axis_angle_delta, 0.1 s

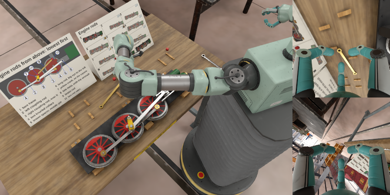R 468 -312 212, 74 36 -58, -53 83 -16, 34, tips 0 -25 133, 22 13 133, -21 12 133. L 428 530 92, 8 0 -100, -77 -63 -6, 40, tips 0 28 132, 24 -14 133, -25 -14 132. Base. Camera -348 685 1071, 51 -18 -84, -33 -94 0

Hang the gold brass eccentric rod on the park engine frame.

right position: 0.0 0.0 0.0; gripper: 3.4; thumb: 0.0 0.1 0.0; index: 0.0 0.0 0.0; middle: 0.0 0.0 0.0
left position: -3.7 6.4 -2.5; rotation: 0.64 0.67 -0.36 0.9; gripper: 4.0; thumb: 0.0 0.0 0.0; index: 0.0 0.0 0.0; middle: 0.0 0.0 0.0
base: 0.0 0.0 0.0
